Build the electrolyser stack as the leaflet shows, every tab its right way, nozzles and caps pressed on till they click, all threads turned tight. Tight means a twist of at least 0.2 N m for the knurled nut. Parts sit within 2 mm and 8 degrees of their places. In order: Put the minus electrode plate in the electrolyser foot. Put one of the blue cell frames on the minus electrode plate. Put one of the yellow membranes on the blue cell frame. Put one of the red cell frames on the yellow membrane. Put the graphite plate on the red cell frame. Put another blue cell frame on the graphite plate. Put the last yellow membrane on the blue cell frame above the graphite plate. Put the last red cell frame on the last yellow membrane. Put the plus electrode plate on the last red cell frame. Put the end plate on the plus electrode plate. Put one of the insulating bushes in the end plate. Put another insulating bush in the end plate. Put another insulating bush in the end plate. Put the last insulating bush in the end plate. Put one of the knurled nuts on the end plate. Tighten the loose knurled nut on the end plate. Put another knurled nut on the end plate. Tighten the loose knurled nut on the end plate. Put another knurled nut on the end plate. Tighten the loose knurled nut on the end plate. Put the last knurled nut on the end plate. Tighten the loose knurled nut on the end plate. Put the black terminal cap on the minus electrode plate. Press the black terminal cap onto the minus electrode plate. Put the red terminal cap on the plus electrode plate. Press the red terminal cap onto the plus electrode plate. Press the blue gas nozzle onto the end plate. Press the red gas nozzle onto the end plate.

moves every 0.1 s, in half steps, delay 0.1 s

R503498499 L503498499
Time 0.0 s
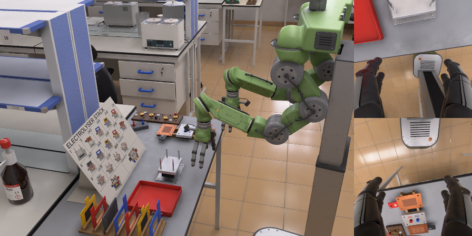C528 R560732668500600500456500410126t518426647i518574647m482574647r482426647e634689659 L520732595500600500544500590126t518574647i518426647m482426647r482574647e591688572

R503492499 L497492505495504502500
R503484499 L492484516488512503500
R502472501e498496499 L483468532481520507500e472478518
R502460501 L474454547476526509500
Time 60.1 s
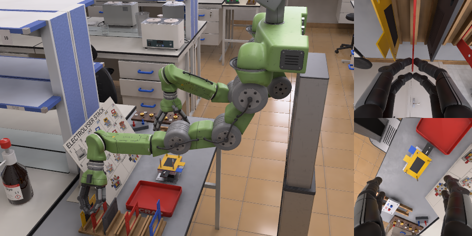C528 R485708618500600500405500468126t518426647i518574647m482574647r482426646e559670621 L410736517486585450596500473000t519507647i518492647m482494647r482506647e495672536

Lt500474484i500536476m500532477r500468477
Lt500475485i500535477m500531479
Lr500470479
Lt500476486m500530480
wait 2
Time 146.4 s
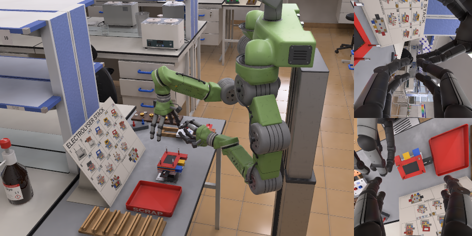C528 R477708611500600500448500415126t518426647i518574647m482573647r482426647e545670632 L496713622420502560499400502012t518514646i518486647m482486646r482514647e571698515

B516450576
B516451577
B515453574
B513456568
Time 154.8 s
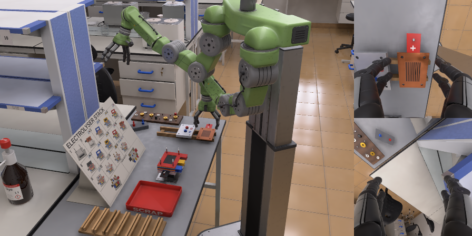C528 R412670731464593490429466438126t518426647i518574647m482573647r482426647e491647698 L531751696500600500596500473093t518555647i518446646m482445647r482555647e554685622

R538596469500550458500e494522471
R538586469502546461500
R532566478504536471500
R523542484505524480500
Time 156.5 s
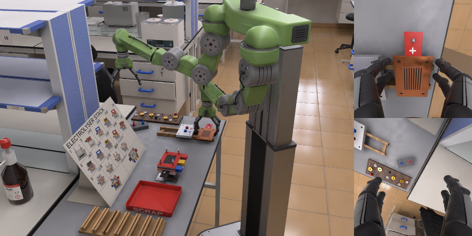C528 R423697723500600500402500481126t518426647i518574647m482573647r482426647e490653690 L531759696500600499596500473093t518555647i518446646m482445647r482555647e553685623

hold
Lt500495500i500503500m500502500r500498500
Lt500493500i500506500m500507500r500492500
Lt500494500m500511500r500490500
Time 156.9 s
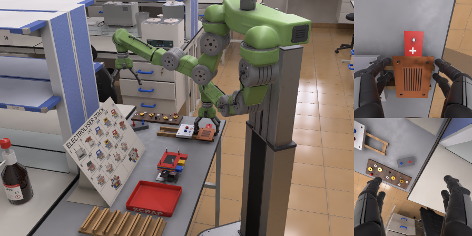C528 R423697723500600500402500481126t518426647i518574647m482573647r482426647e490653690 L531760696500600500596500473089t518552647i518447646m482446647r482554647e553686623

Lt500498500i500506500m500504500r500495500
Lt500504500i500501500m500499500r500501500
Lt500494500i500515500m500514499r500486499
Lt500482499i500530497m500530496r500470496
Lt500473497i500541492m500541492r500458492
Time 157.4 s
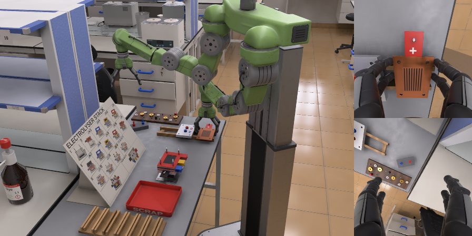C528 R423697723500600500402500481126t518426647i518574647m482573647r482426647e490653690 L531760696500600500596500473081t518549647i518452646m482452647r482549647e553686623

Lr500459492
Lm500538493r500460492
Lt500477497i500537493m500536493r500462493
Lt500479498i500535494m500534494r500464494
Lt500480498i500532495m500532495r500467495
R503496499 Lt500482499i500530496m500529496r500469496
R503488512 Lt500483499i500529496r500470496
R503476528500498500500 Lm500528496
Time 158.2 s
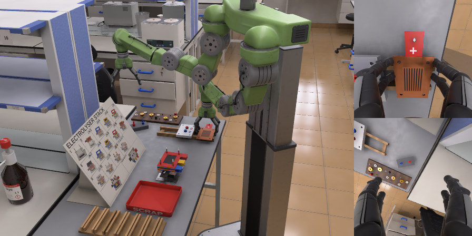C528 R423697724500600500402500481126t518426647i518574647m482573647r482426647e490653690 L531760696500600500596500473079t518548647i518453647m482453647r482548646e553686623

R502460547
R501448564502498501500
R500436581502498501500 L503486499
R500428590502498501500 L503472497
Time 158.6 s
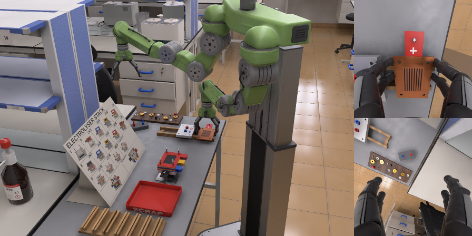C528 R422687738501600500402501479126t518426647i518574647m482573647r482426647e485644698 L531759696500600499596500473079t518548647i518453647m482453647r482548646e553686622

R501424593e472450564 L502454496
R503424589 L496446489499502502500e499498493
R505430579 L486448474499506502500
R506440569501502503500 L474456452497510501500
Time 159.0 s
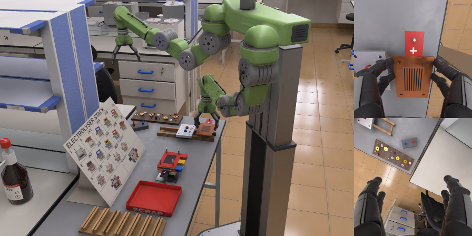C528 R422672757501600500402501478126t518426647i518574647m482573647r482426647e480630711 L530750693499600500596501471079t518548647i518453647m482453647r482548646e554686619

R506452549501504503500 L459458431497512503500
R506468529 L450460413494512504500
R506484511502502501500 L443464403491508505500
L441468400491506505500
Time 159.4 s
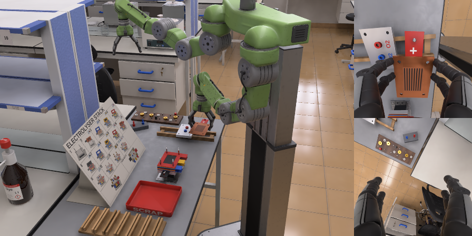C528 R422665765500600499402500480126t518426647i518574647m482573647r482426647e479623716 L521742679497600498593502464079t518548647i518453647m482453647r482548646e553688611

L439470399491502505500
L441472400490500507500
L443474399490498507500
L441474398493496506500
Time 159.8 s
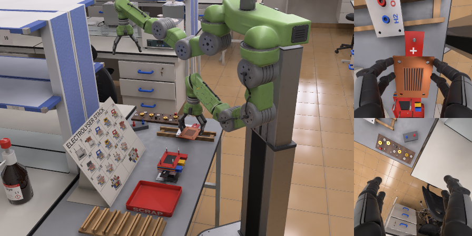C528 R422665765500600500402500481126t518426647i518574647m482573647r482426647e479623717 L506736655493600493593504463079t518548647i518453647m482453647r482548646e552690596

R505496498 L442476396496492505500e497506459
L442478396497490503500e496506461
L441480394497490501500e496500465
L442480396500490500500e494494471
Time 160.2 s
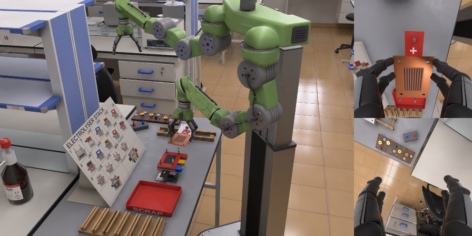C528 R422665765500600500402500481126t518426647i518574647m482573647r482426647e479623717 L495732637492599492595505468079t518548647i518453647m482453647r482548646e552691589

L447486405503490497500e489494475
L454492419505492494500e484496482
L465498438508498493500e482496487
L477502459510502492500
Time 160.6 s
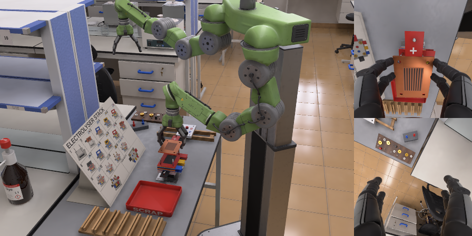C528 R422665765500600500402500481126t518426647i518574647m482573647r482426647e479623717 L484730617497600497596502473079t518548647i518453647m482453647r482548646e550690582

L490500480507502494500
hold
L503496499
hold
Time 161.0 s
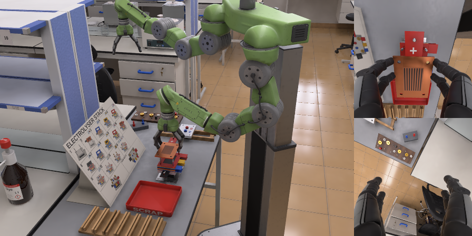C528 R422665765500600500402500481126t518426647i518574647m482573647r482426647e479623717 L482731615500600500596500472079t518548647i518453647m482453647r482548646e549690581

hold
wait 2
R504496495
hold
hold
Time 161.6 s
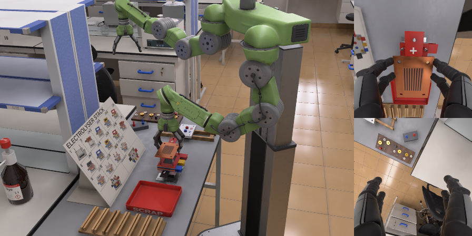C528 R422665765500600500402500481126t518426647i518574647m482573647r482426647e479622717 L482731614500600500596500472079t518548647i518453647m482453647r482548646e549690581

hold
L508508512498500499500
L511518523
L511522523
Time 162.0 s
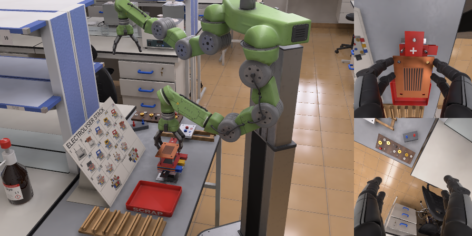C528 R422665765500600500402500481126t518426647i518574647m482573647r482426647e479622717 L483733617500600499596499472079t518548647i518453647m482453647r482548646e549691582

L509520515497502501500
L505512504
L504504500
L503502497
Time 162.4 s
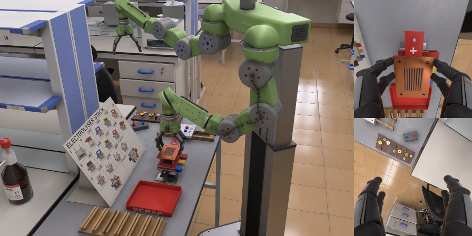C528 R422665765500600500402500481126t518426647i518574647m482573647r482426647e479622717 L484736619500600498596499472079t518548647i518453647m482453647r482548646e549692583

hold
L503500499
hold
L502498501
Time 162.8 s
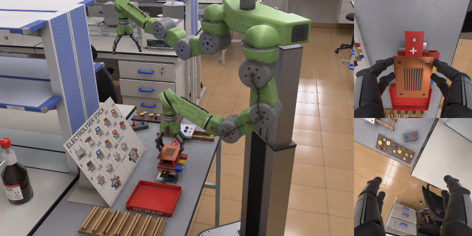C528 R422665765500600500402500481126t518426647i518574647m482573647r482426647e479622717 L484737619500600498596499472079t518548647i518453647m482453647r482548646e549692583

L503498499
hold
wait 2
L503500499
L503504499
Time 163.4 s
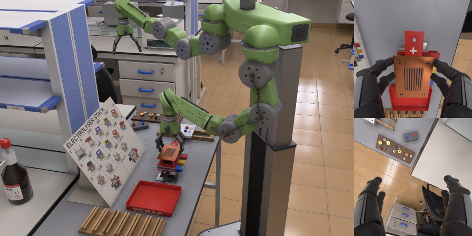C528 R422665765500600500402500481126t518426647i518574647m482573647r482426647e479622717 L484737619500600498596499472079t518548647i518453647m482453647r482548646e549692583

L503506499502500501500
L503506499
L503504499
L503500499
